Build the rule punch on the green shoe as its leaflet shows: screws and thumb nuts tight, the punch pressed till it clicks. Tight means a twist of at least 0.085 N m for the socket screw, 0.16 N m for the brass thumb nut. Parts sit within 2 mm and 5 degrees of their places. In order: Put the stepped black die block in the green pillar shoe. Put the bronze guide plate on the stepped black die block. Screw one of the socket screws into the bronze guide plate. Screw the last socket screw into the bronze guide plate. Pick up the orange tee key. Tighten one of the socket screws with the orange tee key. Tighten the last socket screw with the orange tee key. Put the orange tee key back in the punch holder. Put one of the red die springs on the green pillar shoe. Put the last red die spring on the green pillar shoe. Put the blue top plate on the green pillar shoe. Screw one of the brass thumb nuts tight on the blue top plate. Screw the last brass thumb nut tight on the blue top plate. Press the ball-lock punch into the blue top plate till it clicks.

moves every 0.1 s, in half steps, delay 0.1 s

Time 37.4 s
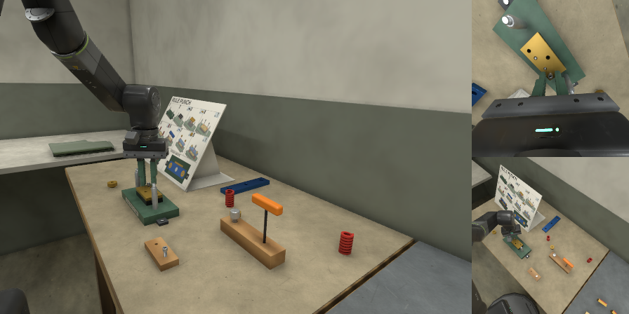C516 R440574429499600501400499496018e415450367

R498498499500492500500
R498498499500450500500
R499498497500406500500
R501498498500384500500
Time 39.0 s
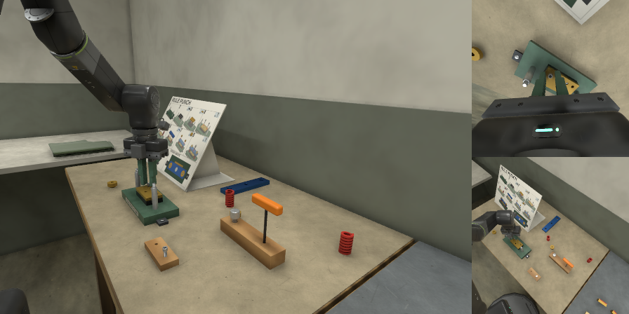C516 R440574429500600500600500495018e415450367

R501498498500380500500
R501498498500378500500
R501500498500378500500
R499500497500380500500
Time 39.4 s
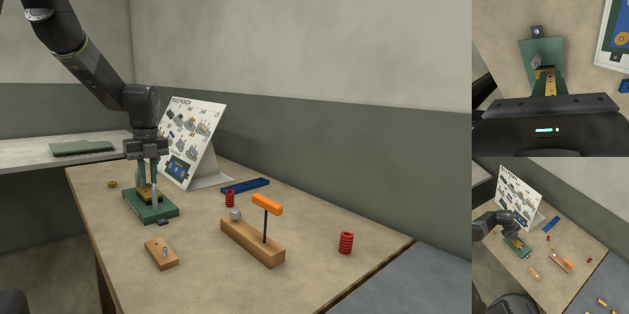C516 R440574429500600500574500567018e415450367

R498498499500380500500
R498498499500380500500
R499498497500380500500
R499498497500380500500
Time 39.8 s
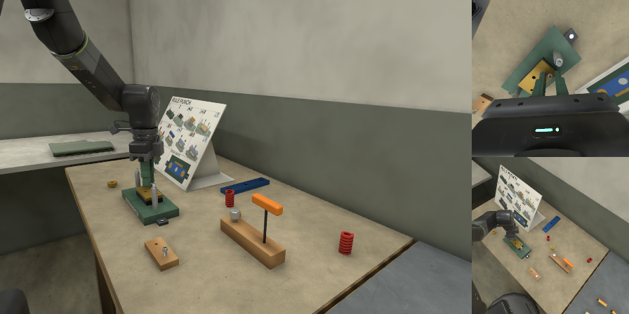C516 R440574430500600500494500600018e415451368

R501498498500380500500
R501500498500378500500
R499500497502386501500
R499498497502430501500
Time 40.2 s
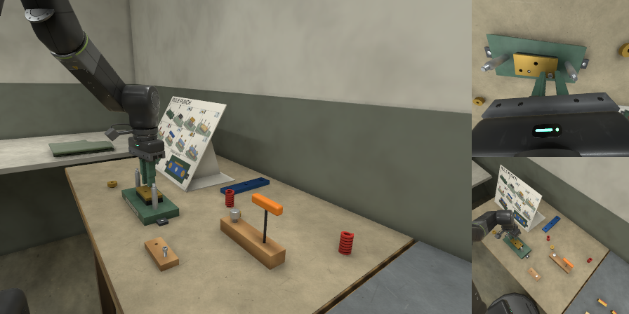C516 R440574430500600500418501558018e415451368

R501498498500474500500
R501498498
hold
R499498497500502500482
hold
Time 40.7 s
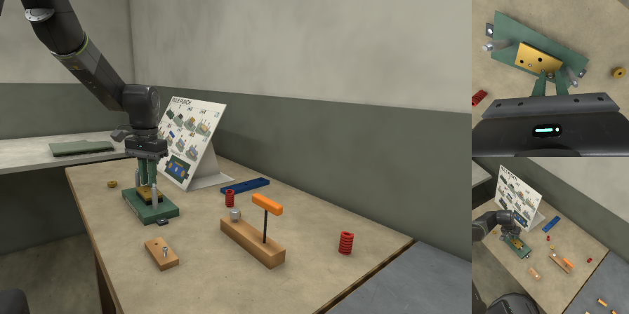C516 R440574430500600500408500539018e415451368

hold
hold
hold
hold
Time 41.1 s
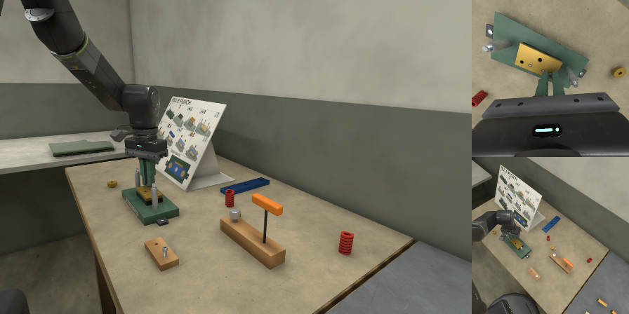C516 R440574429500600500408500540009e415451368

R499498497500508500500
R499498497500550500500
R499498497500594500500
R499498497500616500500
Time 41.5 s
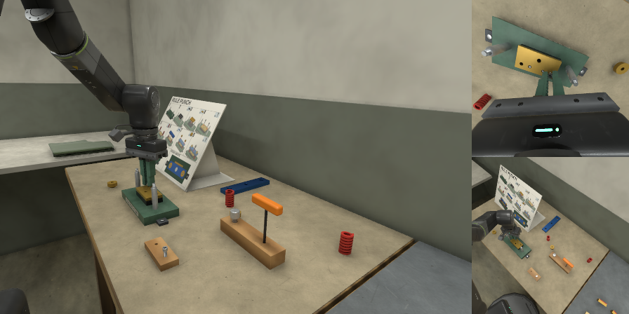C516 R440574429500600500416500553009e415450368

R499498497500620500500
R499498497500620500500
R499498497500620500500
R499500497500620500500
